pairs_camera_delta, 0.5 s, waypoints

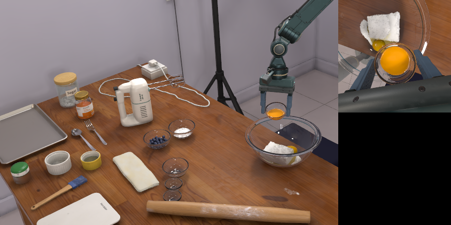R 364 -5 1646, 3 94 33, -92 -11 38, 73. Camera 1012, -11 -86 -50

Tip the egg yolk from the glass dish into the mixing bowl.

position x=+15 y=+12 z=-9 rotation rx=+17.1 ry=-8.3 rz=-11.6 grip=-10
